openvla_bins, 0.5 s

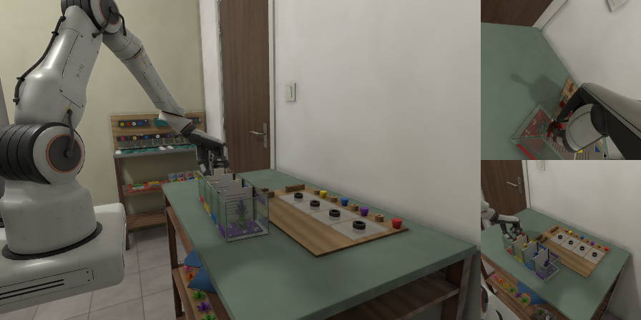R -95 66 1033, 18 98 -10, 91 -12 40, 6, tips 21 47 176, 22 86 178, 9 62 102, -14 58 91, -31 56 81. Base. Camera 353, -4 -98 -19

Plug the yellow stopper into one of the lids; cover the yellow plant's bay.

126 72 117 128 128 128 11 128 128 128 128 128 128 128 128 130 128 128 130 128 128 130 128 128 128
